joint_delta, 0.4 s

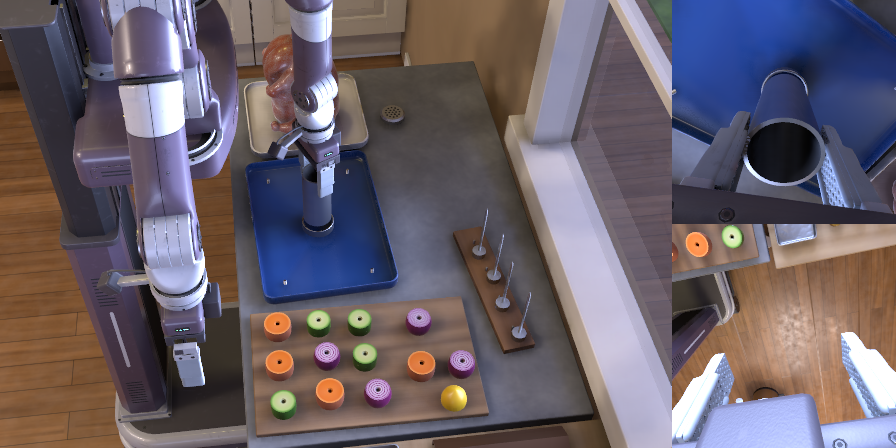R joints 89 15 21 106 0 38 -89, 68 -548 1168, 0 0 -100, 0 -100 0, 94. L joints -47 49 26 104 -1 1 71, 283 -48 943, 0 0 -100, -40 92 0, 56. Torso joints 901. Base. Camera 182 -1234 2195, 8 65 -76, 99 -12 0

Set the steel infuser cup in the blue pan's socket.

L501510520476487494512490 B500500500
